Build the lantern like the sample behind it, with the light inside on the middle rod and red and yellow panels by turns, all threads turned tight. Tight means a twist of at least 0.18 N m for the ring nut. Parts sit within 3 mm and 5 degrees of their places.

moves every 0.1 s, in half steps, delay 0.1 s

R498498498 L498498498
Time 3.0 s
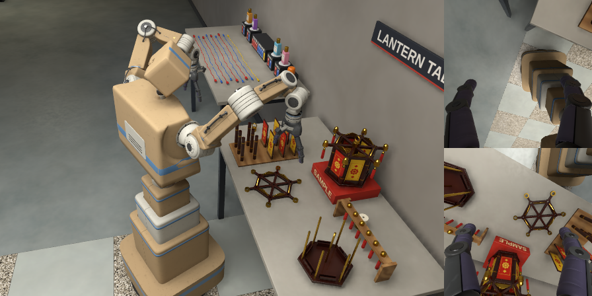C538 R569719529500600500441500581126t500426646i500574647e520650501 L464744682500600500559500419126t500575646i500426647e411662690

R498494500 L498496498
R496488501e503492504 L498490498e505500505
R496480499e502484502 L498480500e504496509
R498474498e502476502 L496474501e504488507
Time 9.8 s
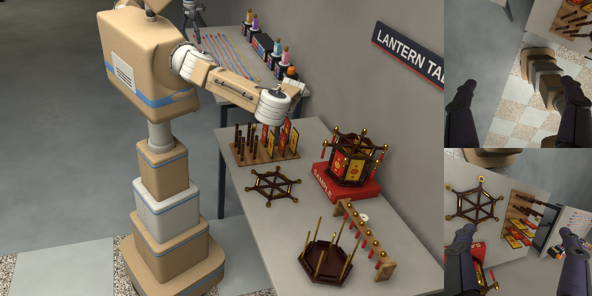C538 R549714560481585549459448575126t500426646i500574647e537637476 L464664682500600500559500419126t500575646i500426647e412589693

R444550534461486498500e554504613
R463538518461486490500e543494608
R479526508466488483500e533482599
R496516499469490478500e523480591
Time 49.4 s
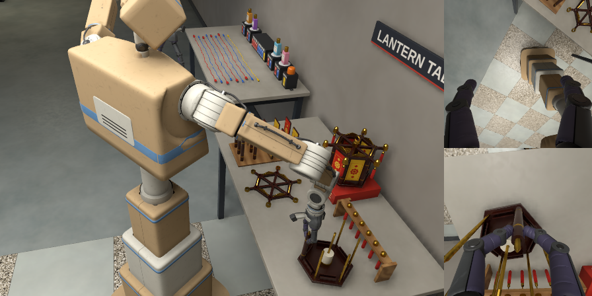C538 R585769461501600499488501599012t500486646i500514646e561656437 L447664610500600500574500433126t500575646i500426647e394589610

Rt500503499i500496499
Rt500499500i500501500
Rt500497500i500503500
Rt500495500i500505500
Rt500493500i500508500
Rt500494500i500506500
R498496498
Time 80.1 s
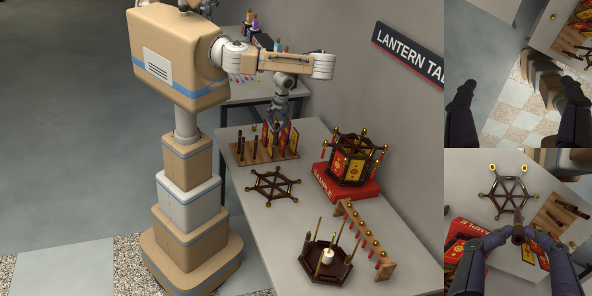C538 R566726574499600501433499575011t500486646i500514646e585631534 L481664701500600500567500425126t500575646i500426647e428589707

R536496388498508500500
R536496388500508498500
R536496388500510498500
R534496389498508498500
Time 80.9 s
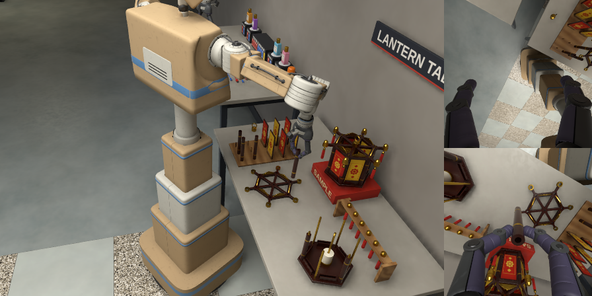C538 R581725528499600501443498582011t500486646i500514646e561631487 L481664701500600500567500425126t500575646i500426647e428589707

R534494389498508498500e448506464
R535494393498508498500e462506475
R534496391500508498500e470502482
R536494390498508498500e484498491
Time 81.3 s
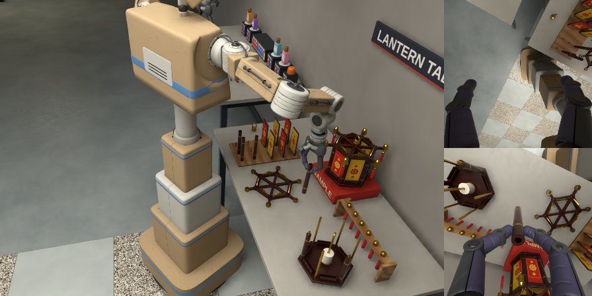C538 R589725505499600501448499585011t500486646i500514646e550632478 L481664701500600500567500425126t500575646i500426647e428589707

R534494391498508498500e502490498
R533496401498506498500e513484505
R528496417498506498500
R520496441
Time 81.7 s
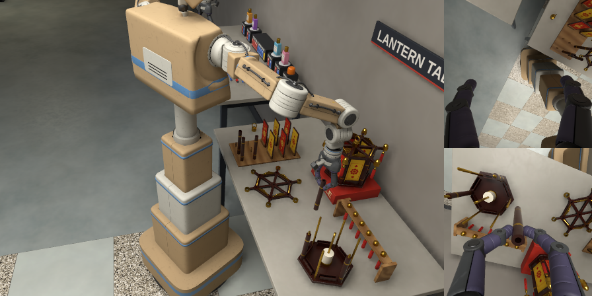C538 R596724483499600501452499588011t500486646i500514646e549630477 L481664701500600500567500425126t500575646i500426647e428589707

R510494469
hold
hold
hold
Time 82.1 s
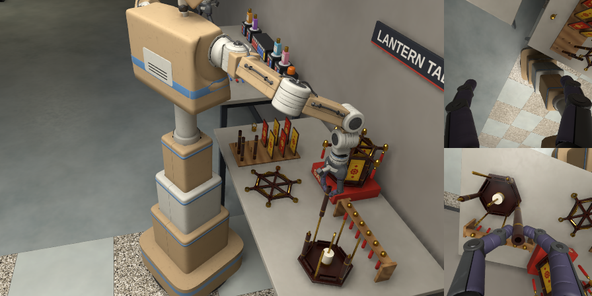C538 R598724477499600500453499588011t500486646i500514646e551630479 L481664701500600500567500425126t500575646i500426647e428589707

hold
hold
R496498503
R495498505
hold
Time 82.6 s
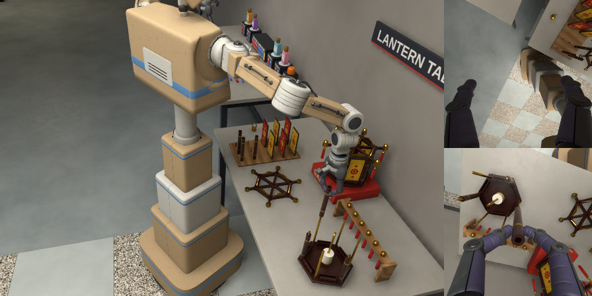C538 R598724477499600500453500588011t500486646i500514646e551630479 L481664701500600500567500425126t500575646i500426647e428589707

hold
hold
R498506502
R501514506
R501518504
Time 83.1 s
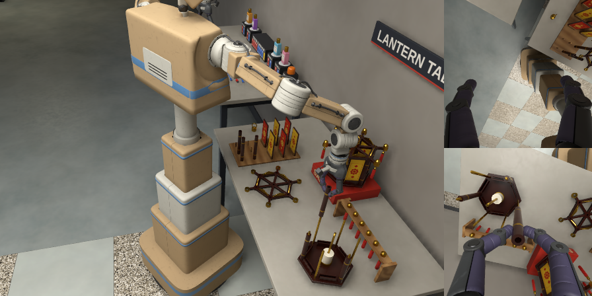C538 R598725478499600500453500588011t500486646i500514646e551630479 L481664701500600500567500425126t500575646i500426647e428589707

R498518500
R496510501500500500500
hold
hold
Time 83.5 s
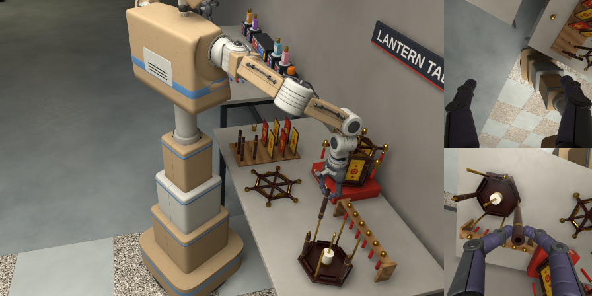C538 R599729478499600500453499588011t500486646i500514646e553630480 L481664701500600500567500425126t500575646i500426647e428589707

hold
R498516498
R498538500
R498558500
R498570500500502500500
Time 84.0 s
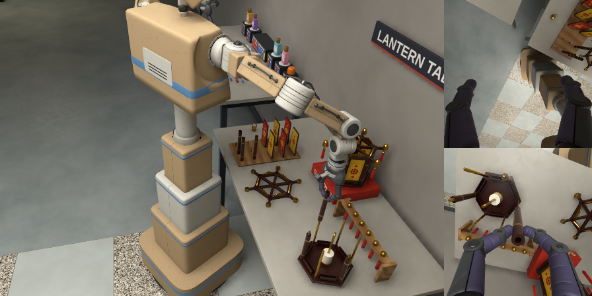C538 R599733478499600500453499588011t500486646i500514646e555631481 L481664701500600500567500425126t500575646i500426647e428589707

R498578500
R498578498500500498500
R496576499e544544552
R496578501e531564549
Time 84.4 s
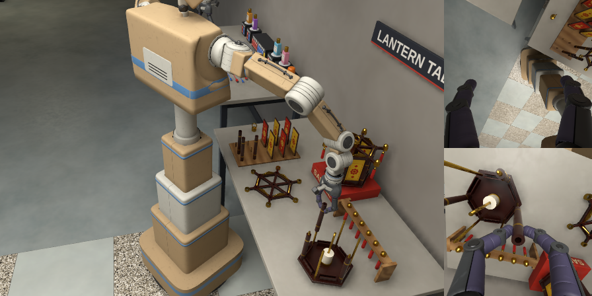C538 R599749478498600500454499589011t500486646i500514646e564635490 L481664701500600500567500425126t500575646i500426647e428589707

R495572503e514574536
R496564501e500572531
R496546501e496560519
R496530501
